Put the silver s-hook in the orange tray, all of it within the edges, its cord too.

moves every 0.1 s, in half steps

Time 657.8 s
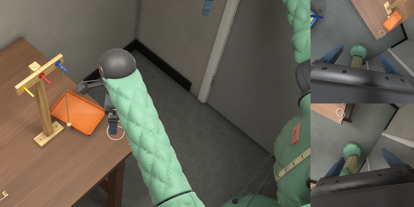C558 R567800538500600500506500600110e644802618 L498795423500600500506500600110e558762313

R503498497 L503498497500500500460
L497502505500502500460
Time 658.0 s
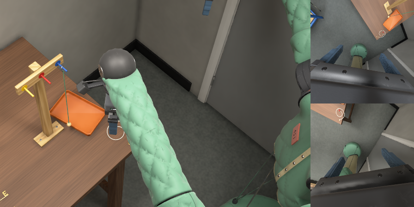C558 R567800538500600500506500600110e644802619 L498795423500600500506500600100e558762313

L489508518500502500460
L477516535500504500460
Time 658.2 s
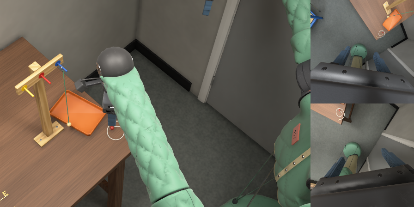C558 R567800538500600500506500600110e644802619 L496796425500600500507500600070e556762315

L468524549500508500460
L460530561501510502475
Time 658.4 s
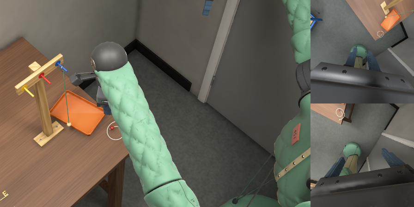C558 R567800538500600500506500600110e644802619 L493799430500600500510500600032e553764320

L454534569501510502500e457520585
L451536571500510500500e457520592
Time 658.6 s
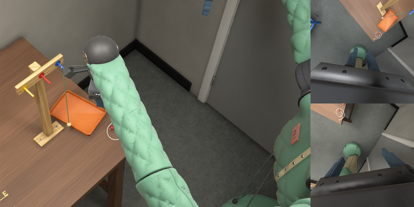C558 R567801538500600500506500600110e644802619 L486804440501600500515500599028e549765328

R505494496 L452536573500510500500e456528596
L453536572501510502500e459532596
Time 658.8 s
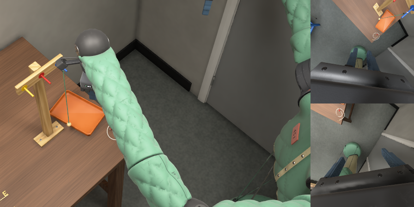C558 R567800538500600500506500600110e644802618 L481808448501600500518500598028e545767337

R503496495 L453536572501512502500e463534598
L449536573501512502500
